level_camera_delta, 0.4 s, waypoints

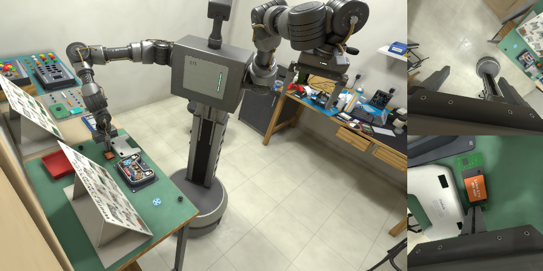R -391 894 911, 0 100 0, -75 0 -66, 4. L 319 297 566, 0 100 0, -93 0 37, 110. Camera 914, 8 63 77, 99 -12 0

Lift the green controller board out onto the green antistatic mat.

R500500500500501500515 L499500500
